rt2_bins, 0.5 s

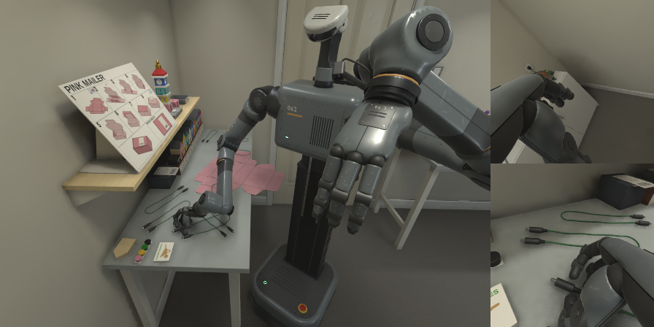R 478 -352 -2, 47 -10 -88, -31 -95 -6, 11, tips 18 27 106, 26 66 109, 6 44 75, -13 40 67. L 556 241 524, 0 0 -100, -100 0 0, 96, tips 17 13 122, 29 -106 123, 6 -107 125, -18 -107 121. Base. Camera 872 301 743, -68 -53 -51, -61 79 0

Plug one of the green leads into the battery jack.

0 128 128 127 128 128 128 224 127 128 129 128 128 128 128 128 128 128 128 128 128 128 128 128 128 128 0 128 128 128 128 128 128 128 128 128 128 128 128 128 128 128
